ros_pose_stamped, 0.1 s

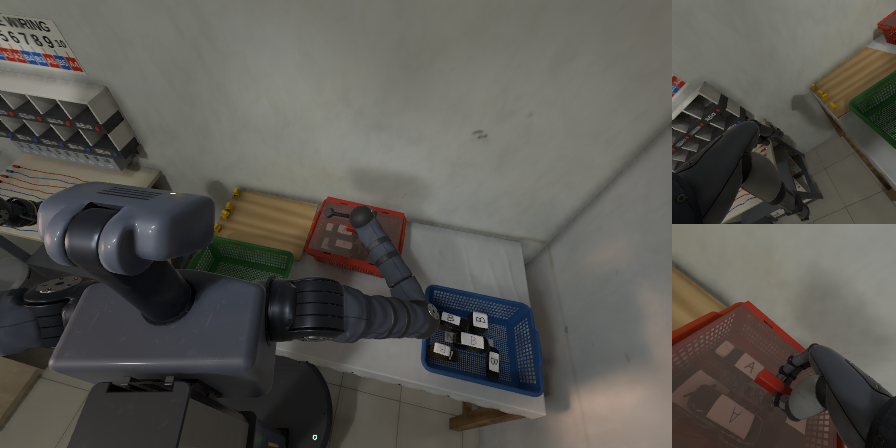R 507 -353 869, 0 -1 -100, 97 -22 0, 12, tips 16 33 124, 23 60 125, 7 59 125, -10 43 55, -22 42 50. L 360 411 1073, 0 0 -100, -98 20 0, 96, tips 15 12 123, 21 -106 124, 4 -106 125, -13 -107 122, -28 -104 102. Base. Camera -150 -250 1780, 60 -2 -80, -1 -100 2
right_pose: {position: {x: 0.5072, y: -0.3534, z: 0.8689}, orientation: {x: 0.782, y: 0.624, z: -0.003, w: 0.001}}
right_gripper: {position: 0.0119}
right_thumb: {thumb_x: 0.0160, thumb_y: 0.0325, thumb_z: 0.1240}
right_index: {index_x: 0.0229, index_y: 0.0598, index_z: 0.1252}
right_middle: {middle_x: 0.0068, middle_y: 0.0590, middle_z: 0.1248}
right_ring: {ring_x: -0.0102, ring_y: 0.0426, ring_z: 0.0554}
right_little: {little_x: -0.0222, little_y: 0.0417, little_z: 0.0505}
left_pose: {position: {x: 0.3600, y: 0.4112, z: 1.0726}, orientation: {x: 0.631, y: -0.775, z: 0.001, w: 0.001}}
left_gripper: {position: 0.0960}
left_thumb: {thumb_x: 0.0151, thumb_y: 0.0120, thumb_z: 0.1231}
left_index: {index_x: 0.0211, index_y: -0.1057, index_z: 0.1242}
left_middle: {middle_x: 0.0040, middle_y: -0.1062, middle_z: 0.1253}
left_ring: {ring_x: -0.0125, ring_y: -0.1069, ring_z: 0.1215}
left_little: {little_x: -0.0281, little_y: -0.1044, little_z: 0.1022}
base: {forward: 0.0000, left: 0.0000, turn_left: 0.000}

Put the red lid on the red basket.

right_pose: {position: {x: 0.5074, y: -0.3534, z: 0.8679}, orientation: {x: 0.782, y: 0.624, z: -0.003, w: 0.002}}
right_gripper: {position: 0.0000}
right_thumb: {thumb_x: 0.0159, thumb_y: 0.0315, thumb_z: 0.1240}
right_index: {index_x: 0.0229, index_y: 0.0588, index_z: 0.1252}
right_middle: {middle_x: 0.0068, middle_y: 0.0580, middle_z: 0.1248}
right_ring: {ring_x: -0.0106, ring_y: 0.0420, ring_z: 0.0558}
right_little: {little_x: -0.0218, little_y: 0.0417, little_z: 0.0504}
left_pose: {position: {x: 0.3597, y: 0.4114, z: 1.0726}, orientation: {x: 0.631, y: -0.775, z: 0.001, w: 0.001}}
base: {forward: 0.0002, left: -0.0001, turn_left: 0.000}
